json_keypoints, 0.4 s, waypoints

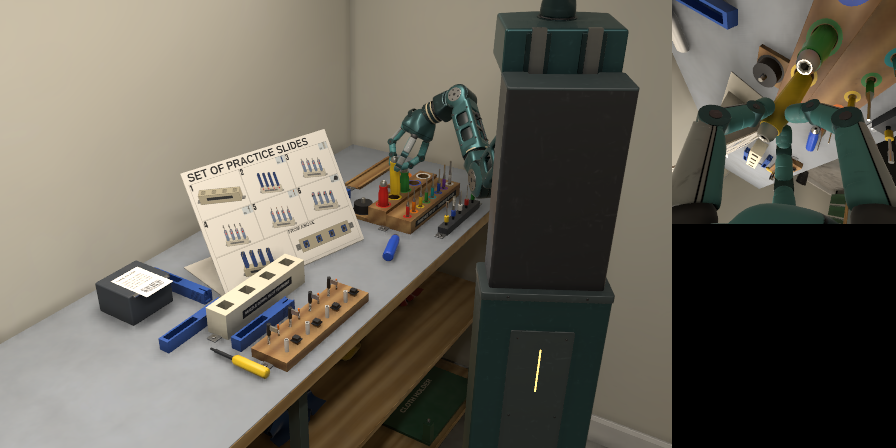R 534 271 141, -18 45 -88, -63 -73 -24, 19, tips 0 -20 152, 9 5 146, -19 11 152. Base. Camera -1316 272 922, 88 8 -46, 8 -100 -2
{"arm": {"points": [555.3, 217.2, 245.9, 546.2, 284.9, 145.4, 521.7, 256.6, 135.9], "thumb": [0.0, -19.9, 152.0], "index": [9.0, 5.2, 146.0], "middle": [-19.3, 11.2, 152.0]}, "base": [0.0, 0.0, 0.000]}

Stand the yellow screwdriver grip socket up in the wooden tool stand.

{"arm": {"points": [558.9, 212.6, 239.7, 542.3, 279.4, 140.7, 527.2, 262.2, 134.5], "thumb": [0.0, -6.9, 146.0], "index": [8.7, 5.3, 145.8], "middle": [-4.2, 0.4, 143.5]}}
